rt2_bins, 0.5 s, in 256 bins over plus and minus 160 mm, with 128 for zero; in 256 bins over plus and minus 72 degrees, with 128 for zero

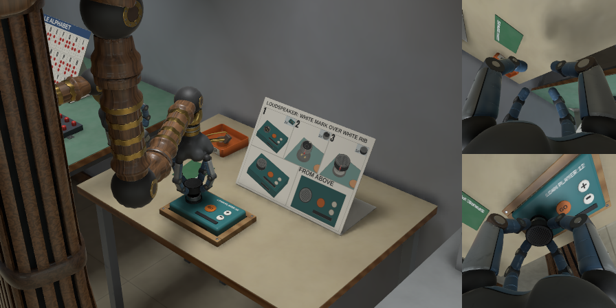R 405 59 102, 0 0 -100, -93 -37 0, 54, tips 0 -36 178, 37 0 178, 0 37 178, -36 0 178. L 356 342 162, 48 17 -86, -84 -17 -51, 72, tips 0 46 179, 46 0 179, 0 -46 179, -46 0 179. Base. Camera -458 -1544 1286, 46 73 -51, 84 -54 -2

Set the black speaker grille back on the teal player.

0 129 128 110 128 128 128 204 128 128 128 128 128 128 128 128 128 128 128 128 128 128 128 128 128 128 161 128 128 128 128 128 128 128 128 128 128 128 128 128 128 128
